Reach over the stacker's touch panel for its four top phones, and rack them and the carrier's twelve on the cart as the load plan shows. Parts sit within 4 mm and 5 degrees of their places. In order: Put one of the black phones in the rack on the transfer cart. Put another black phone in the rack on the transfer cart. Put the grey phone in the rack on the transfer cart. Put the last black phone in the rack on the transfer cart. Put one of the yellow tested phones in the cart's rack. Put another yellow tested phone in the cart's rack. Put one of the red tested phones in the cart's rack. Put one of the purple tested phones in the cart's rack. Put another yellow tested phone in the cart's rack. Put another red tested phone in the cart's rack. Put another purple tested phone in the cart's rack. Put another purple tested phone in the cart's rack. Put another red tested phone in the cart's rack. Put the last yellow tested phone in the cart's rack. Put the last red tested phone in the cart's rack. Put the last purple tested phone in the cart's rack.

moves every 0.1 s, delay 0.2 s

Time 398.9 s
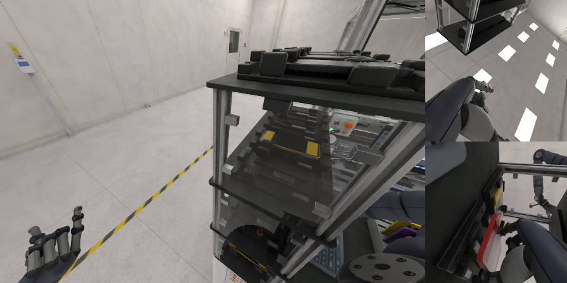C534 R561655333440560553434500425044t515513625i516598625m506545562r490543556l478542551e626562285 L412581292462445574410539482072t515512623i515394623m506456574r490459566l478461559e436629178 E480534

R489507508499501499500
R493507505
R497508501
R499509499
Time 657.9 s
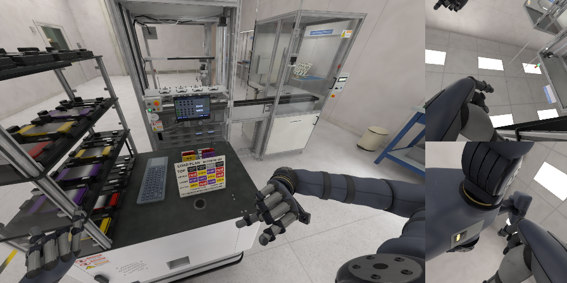C534 R518570283413515454516420443070t515488623i515601625m506543574r490540566l479539560e624568290 L412581292462445574410539482072t515512623i515394623m506456574r490459566l478461559e436629178 E480534

B505500479
B507500470
B509500462
L501500501 B511500454
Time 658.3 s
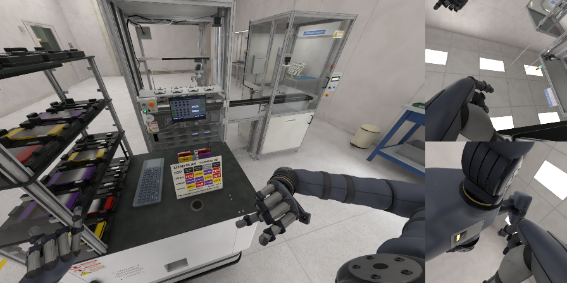C534 R518570283413515454516420443070t515488623i515601625m506543574r490540566l479539560e623568291 L412581292462445574410539482072t515512623i515394623m506456574r490459566l478461559e436629177 E480534

R501500500 B513499446
B515499440
L500500501 B517499434
B518499429
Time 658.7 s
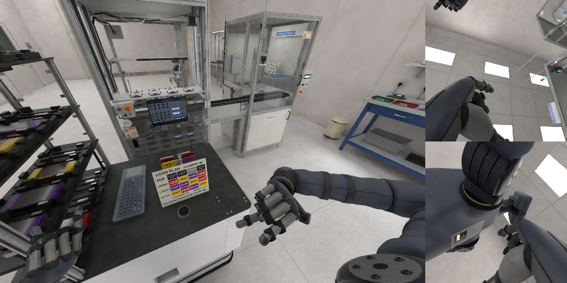C534 R518570283413515454516420443070t515488623i515601625m506543574r490540566l479539560e622568292 L412581292462445574410539482072t515512623i515394623m506456574r490459566l478461559e437629176 E480534

B519499423
B520498419
B520498416
B521498414
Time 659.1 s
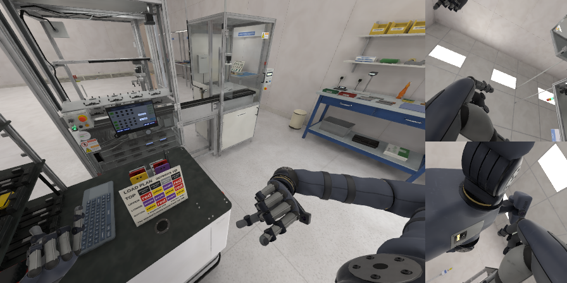C534 R518570283413515454516420443070t515488623i515601625m506543574r490540566l479539560e622567292 L412581292462445574410539482072t515512623i515394623m506456574r490459566l478461559e438629175 E480534

L501500500 B521498414
B522498413
B521498414
B521498416
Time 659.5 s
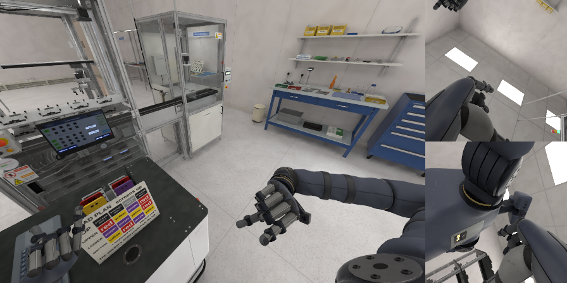C534 R518570283413515454516420443070t515488623i515601625m506543574r490540566l479539560e622567293 L412581292462445574410539482072t515512623i515394623m506456574r490459566l478461559e438629175 E480534

B520498419
B520498422
B519498426
B517498432
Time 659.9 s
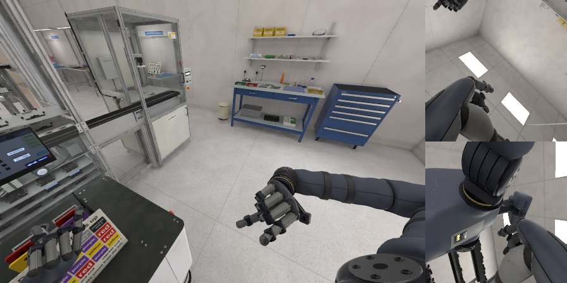C534 R518570283413515454516420443070t515488623i515601625m506543574r490540566l479539560e622567292 L412581292462445574410539482072t515512623i515394623m506456574r490459566l478461559e437629175 E480534

B515498439
B514499445
B513499452
L499500499 B511499459
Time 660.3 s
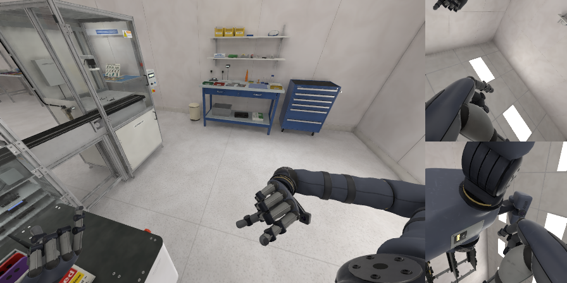C534 R518570283413515454516420443070t515488623i515601625m506543574r490540566l479539560e622567291 L412581292462445574410539482072t515512623i515394623m506456574r490459566l478461559e437629176 E480534

B508499466
B506499475
B504499483
R499500499 L500499498 B503499491
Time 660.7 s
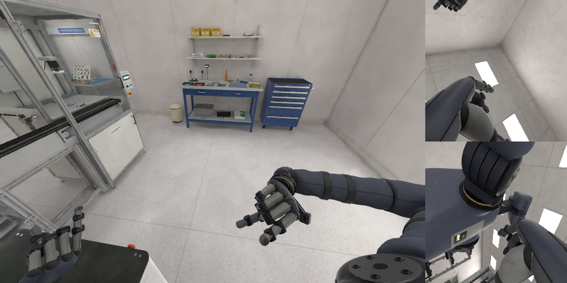C534 R518570283413515454516420443070t515488623i515601625m506543574r490540566l479539560e623567290 L412581292461445574410539482072t515512623i515394623m506456574r490459566l478461559e436629177 E480534

hold
hold
hold
hold
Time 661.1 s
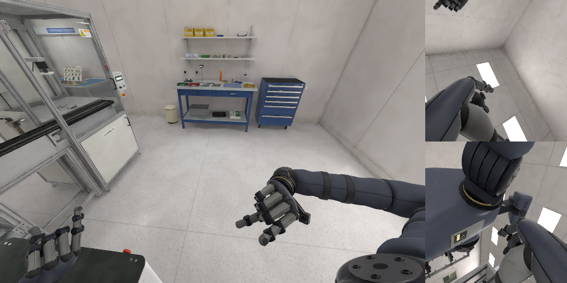C534 R518571283413515454516420443070t515488623i515601625m506543574r490540566l479539560e624568290 L412581291461445574410539482072t515512623i515394623m506456574r490459566l478461559e436629178 E480534

B500500500
E508500
E529500
E559500
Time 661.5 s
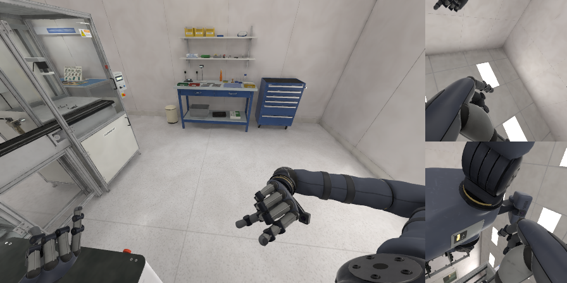C534 R518570283413515454516420443070t515488623i515601625m506543574r490540566l479539560e623568290 L412581292462445574410539482072t515512623i515394623m506456574r490459566l478461559e436629178 E480534

E591500
E620500
E642500
E654500
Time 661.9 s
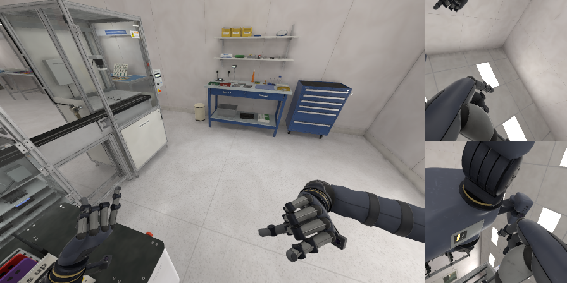C534 R531570276404515478501420440070t515488623i515601625m506543574r490540566l479539560e635568256 L431581312482445581408539506072t515512623i515394623m506456574r490459566l478461559e425629196 E495534

E655500
E646500
E627500
E599500
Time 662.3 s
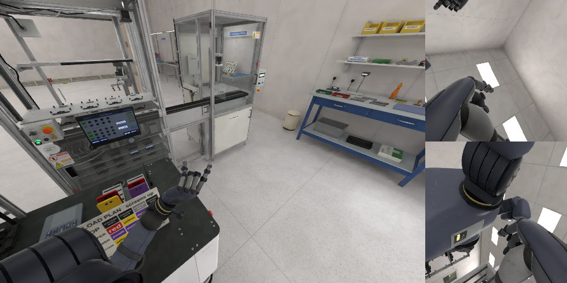C534 R553570247410515540465420452070t515488623i515601625m506543574r490540566l479539560e624568169 L495581337535445576430539560072t515512623i515394623m506456574r490459566l478461559e420629248 E532534

E565500
hold
hold
hold
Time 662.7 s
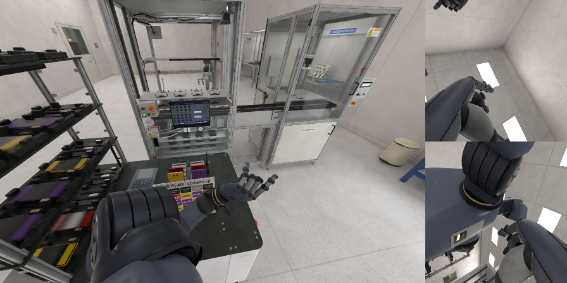C534 R556570224434515573449420470070t515488623i515601625m506543574r490540566l479539560e589568124 L539581329562445555460539583072t515512623i515394623m506456574r490459566l478461559e434629278 E556534

hold
hold
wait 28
L503498502498503505500
L506496505497507509500
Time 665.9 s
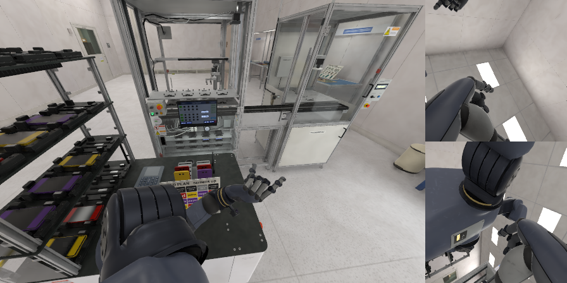C534 R556570223436515575448420472070t515488623i515601625m506543574r490540566l479539560e586568121 L541581328564445554463539584072t515512623i515394623m506456574r490459566l478461559e436629280 E557534

L507494507495510512500
L508493508494511514500
L509494508494511516500
L509494508495511515500
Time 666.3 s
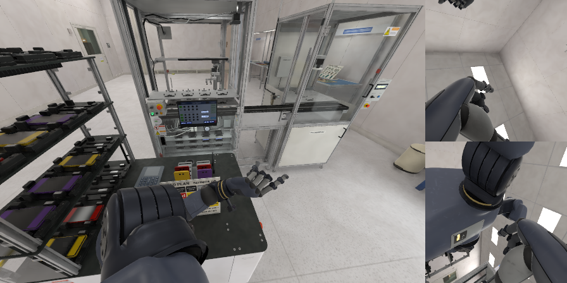C534 R556570223436515575448420472070t515488623i515601625m506543574r490540566l479539560e586568121 L545579330576457549467538586072t515512623i515394623m506456574r490459566l478461559e431626291 E557534

L509493508494511515500
L509493508493511514500
L508494509493512513500
L507494510492512513500
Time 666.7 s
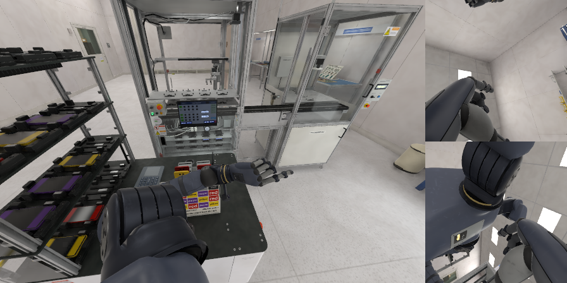C534 R556570223436515575448420472070t515488623i515601625m506543574r490540566l479539560e586568121 L549577333591481537472539588072t515512623i515394623m506456574r490459566l478461559e424611315 E557534

L507495510491512513500
L507495510491512512500
L506495511491512512500
L506495511490512512500
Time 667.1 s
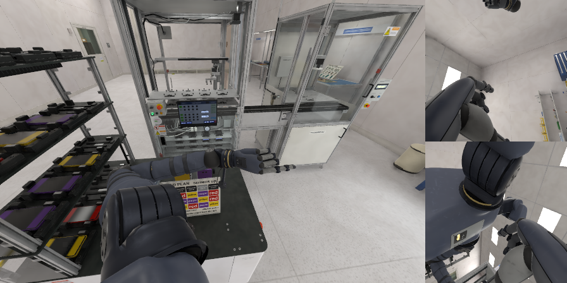C534 R556570223436515575448420472070t515488623i515601625m506543574r490540566l479539560e586568121 L553576336598503521480545587072t515512623i515394623m506456574r490459566l478461559e424594333 E557534

L505496512489511511500
L503497512489511510500
L502497512489511510500
L502497513488510510500e515480514
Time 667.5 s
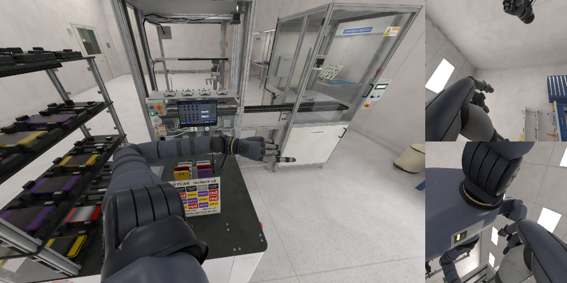C534 R556570223436515575448420472070t515488623i515601625m506543574r490540566l479539560e586568121 L555575341598521502487555582072t515512623i515394623m506456574r490459566l478461559e428578345 E557534

L500498514487509509500
L498500514486509509500
L497501514486509509500
L496501515485508509500
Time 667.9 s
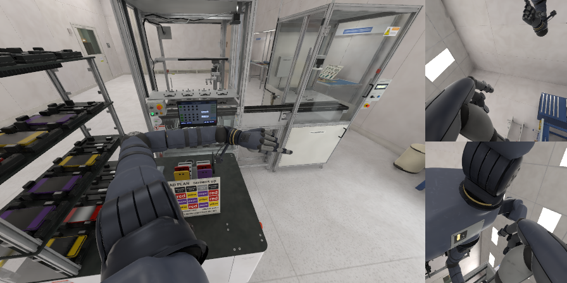C534 R556571223436515575448420472070t515488623i515601625m506543574r490540566l479539560e586568121 L555574346593533482490568572072t515512623i515394623m506456574r490459566l478461559e434570351 E557534

L494501515484507509500
L491502515484506509500
L488503516484505509500
L486504517483504509500
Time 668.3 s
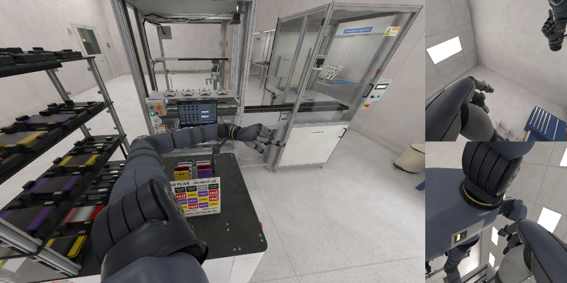C534 R556571223436515575448420472070t515488623i515601625m506543574r490540566l479539560e586568121 L552575351585539463487582557072t515512623i515394623m506456574r490459566l478461559e440575352 E557534

L483505517483502510500
L481506518484501510500
L478507518484500511500
L476508517484499512500
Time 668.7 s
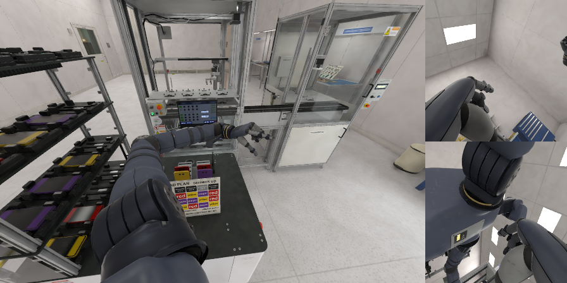C534 R556571223436515575448420472070t515488623i515601625m506543574r490540566l479539560e586568121 L545577358577539450477591536072t515512623i515394623m506456574r490459566l478461559e440575352 E557534

L473508517486497513500
L470509517487496514500
L468510518488496515500
L467510517489496515500
